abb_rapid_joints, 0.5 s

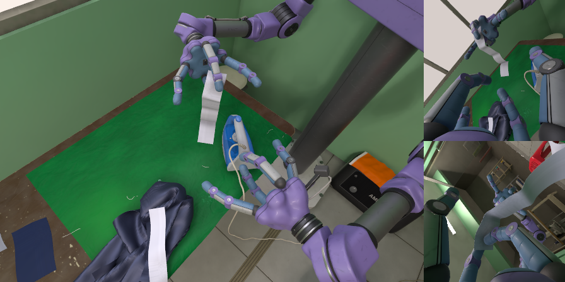R joints 17 8 86 126 -97 -136, 620 -59 352, 17 98 0, -98 17 2, 195, tips 0 -110 179, -16 0 152, 0 109 179, -17 0 180. L joints 25 15 71 127 -111 42, 644 133 281, 9 -97 -21, -100 -9 0, 195, tips 0 110 179, 22 0 179, 0 -110 179, -23 0 179. Camera 871 309 810, -30 -44 -85, -88 48 6
T_ROB_R: MoveAbsJ [17.0,8.4,86.0,125.5,-97.0,-136.2], vmax, fine, tool0;
T_ROB_R: g_MoveTo 195.4;
T_ROB_R: Set_thumb [0.0,-109.9,178.8];
T_ROB_R: Set_index [-15.8,-0.3,151.8];
T_ROB_R: Set_middle [0.0,109.4,179.0];
T_ROB_R: Set_ring [-16.6,-0.4,179.8];
T_ROB_L: MoveAbsJ [25.3,14.5,70.6,127.3,-111.1,42.3], vmax, fine, tool0;
T_ROB_L: g_MoveTo 195.4;
T_ROB_L: Set_thumb [0.0,109.9,178.8];
T_ROB_L: Set_index [22.0,-0.2,178.9];
T_ROB_L: Set_middle [0.0,-109.8,178.8];
T_ROB_L: Set_ring [-22.6,0.3,178.5];

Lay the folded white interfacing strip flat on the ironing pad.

T_ROB_R: Set_thumb [0.0,-109.6,178.9];
T_ROB_R: Set_index [-16.5,-0.5,151.1];
T_ROB_R: Set_ring [-14.3,0.0,178.9];
T_ROB_L: Set_thumb [0.0,109.8,178.8];
T_ROB_L: Set_index [22.9,-0.2,178.8];
T_ROB_L: Set_middle [0.0,-109.9,178.8];
T_ROB_L: Set_ring [-22.7,0.3,178.5];
